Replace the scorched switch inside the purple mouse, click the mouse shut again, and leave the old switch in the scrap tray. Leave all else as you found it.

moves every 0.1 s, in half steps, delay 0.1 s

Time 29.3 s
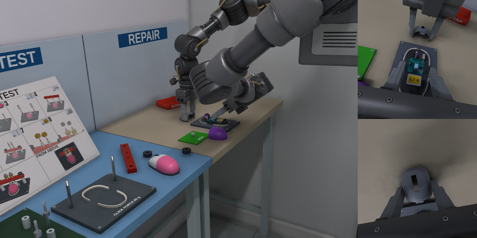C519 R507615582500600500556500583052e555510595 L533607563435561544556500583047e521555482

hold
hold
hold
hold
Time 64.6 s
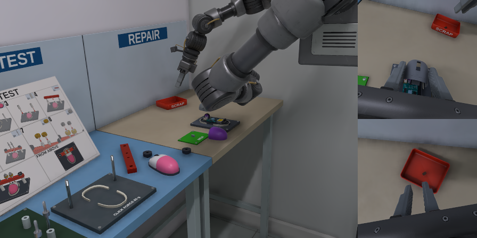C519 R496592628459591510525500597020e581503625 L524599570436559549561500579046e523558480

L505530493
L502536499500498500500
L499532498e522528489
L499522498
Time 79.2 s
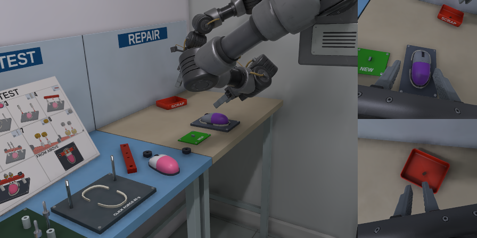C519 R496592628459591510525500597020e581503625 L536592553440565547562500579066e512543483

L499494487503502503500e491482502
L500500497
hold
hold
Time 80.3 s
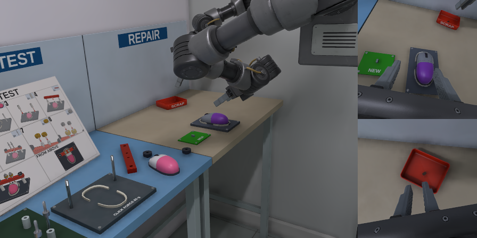C519 R496592628459591510525500597020e581503625 L536590549439562550563500577066e508537484

done
